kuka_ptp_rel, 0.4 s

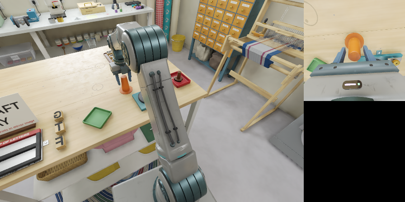R joints -3 33 -1 82 0 65 -4, 620 25 69, 0 -1 -100, 11 -99 1, 56. Torso joints 415. Base. Head -23 47. Camera -18 120 568, 63 -26 -73, -38 -92 0

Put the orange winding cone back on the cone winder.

PTP_REL {A1 0.04, A2 0.26, A3 0.00, A4 0.67, A5 0.00, A6 -0.93, A7 -0.04}
